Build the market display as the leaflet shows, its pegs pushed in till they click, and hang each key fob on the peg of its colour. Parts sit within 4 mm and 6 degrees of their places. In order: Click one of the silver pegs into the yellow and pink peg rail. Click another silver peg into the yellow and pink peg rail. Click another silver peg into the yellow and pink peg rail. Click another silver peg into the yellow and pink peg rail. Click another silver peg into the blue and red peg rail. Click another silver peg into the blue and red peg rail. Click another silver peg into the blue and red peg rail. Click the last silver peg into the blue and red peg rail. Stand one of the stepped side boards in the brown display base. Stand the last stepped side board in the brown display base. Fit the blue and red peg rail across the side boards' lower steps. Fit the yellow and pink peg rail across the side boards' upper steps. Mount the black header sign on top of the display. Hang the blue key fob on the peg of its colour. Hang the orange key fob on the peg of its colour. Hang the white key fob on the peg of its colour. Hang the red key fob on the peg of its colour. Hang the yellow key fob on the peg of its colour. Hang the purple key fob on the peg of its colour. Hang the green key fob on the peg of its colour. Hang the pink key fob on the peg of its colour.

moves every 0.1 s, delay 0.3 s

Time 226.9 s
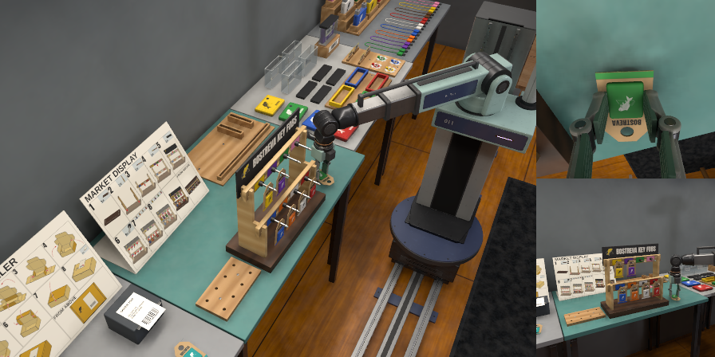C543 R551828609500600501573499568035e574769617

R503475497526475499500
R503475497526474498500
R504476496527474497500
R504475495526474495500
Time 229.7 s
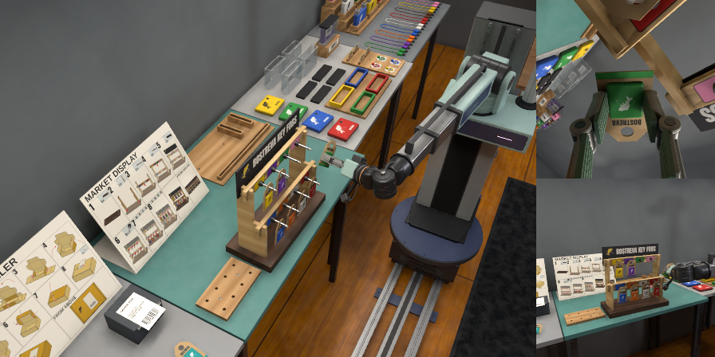C543 R552783572435521573430447453035e605770549

R474493457529480490500
R469493461527483493500
R467494467524487496500
R469495478517491499500
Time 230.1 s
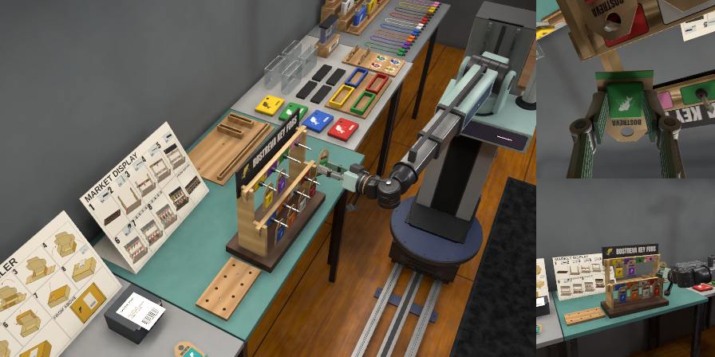C543 R547781561424513564436472429035e606772544

R474496487510495500500
R482497495
R489498500
hold
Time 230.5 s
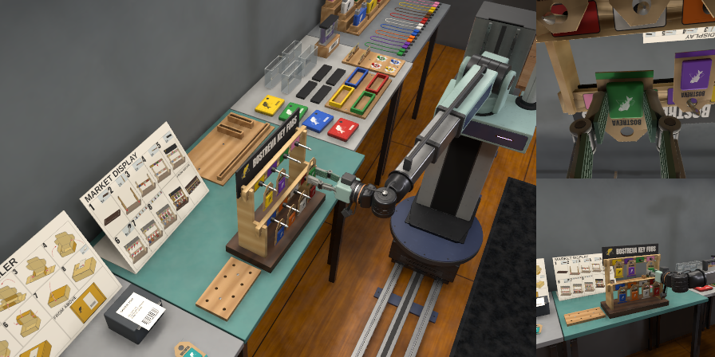C543 R538779550415503553447497415035e601775539

hold
hold
hold
R497500501
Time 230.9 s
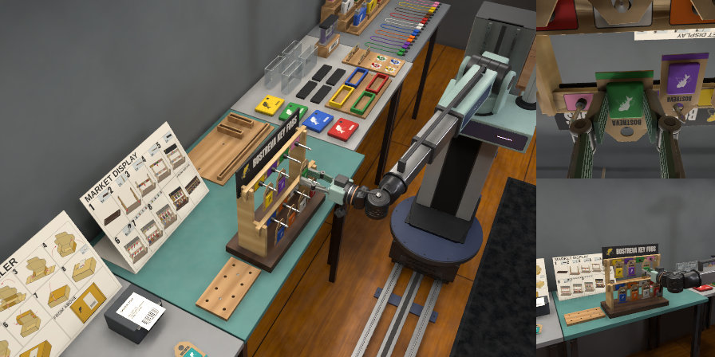C543 R533779548414500551449500414035e598776538

R495500503
R491500505501501500500
R489499507
R486499508
R484499509500500500500
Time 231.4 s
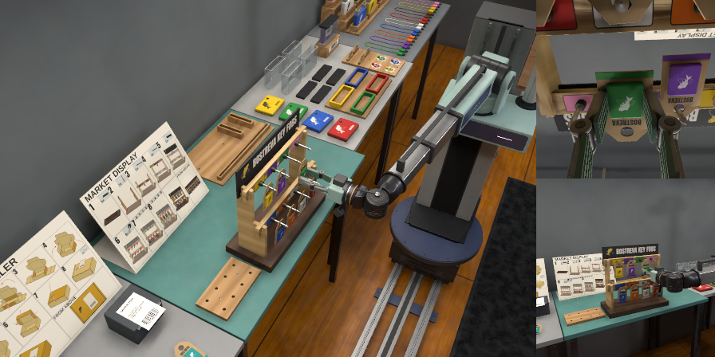C543 R532779549414500551449500414035e597776539

R485500509
R487501508
R490502506
R493503504
